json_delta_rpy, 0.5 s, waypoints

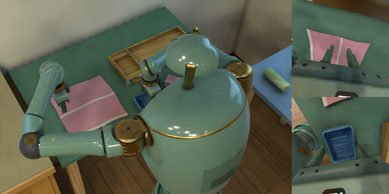R 341 1 888, 3 -2 -100, 100 -9 3, 102. L 475 343 929, 0 0 -100, 100 -3 0, 40. Base. Camera -469 564 2169, 51 -34 -79, -55 -84 1

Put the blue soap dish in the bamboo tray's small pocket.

{"right": {"position": {"x": 0.4, "y": 0.1, "z": -0.4}, "rotation": {"roll": -0.1, "pitch": 0.6, "yaw": -0.4}, "grip": 0.56}, "left": {"position": {"x": 0.0, "y": 0.0, "z": -0.1}}, "base": {"forward": 0.0, "left": -0.1, "turn_left": 0.0}}
